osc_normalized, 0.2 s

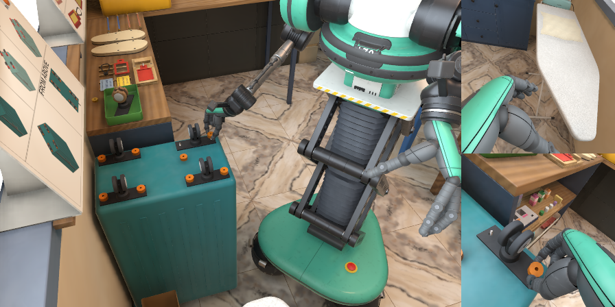R 199 -434 739, 25 -8 -97, -31 -95 1, 10, tips 15 30 124, 15 65 125, 7 44 65, -10 42 58, -21 41 52. L 483 211 1109, 59 -40 -70, -36 -91 21, 96, tips 15 12 123, 21 -106 124, 4 -106 125, -13 -107 122, -28 -104 102. Base. Camera 944 232 1568, -58 -45 -68, -60 80 -2

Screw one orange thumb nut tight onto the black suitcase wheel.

[0.000, 0.000, -0.012, 0.000, 0.000, 0.000, 1.00, 0.000, 0.000, 0.000, 0.000, 0.000, 0.000, 0.000, 0.000, 0.000, 0.000, 0.000, 0.000, 0.000, 0.000, 0.000, 0.000, 0.000, 0.000, 0.000, 0.000, 0.000, -1.00, 0.000, 0.000, 0.000, 0.000, 0.000, 0.000, 0.000, 0.000, 0.000, 0.000, 0.000, 0.000, 0.000, 0.000, 0.000, 0.000, 0.000, 0.000]
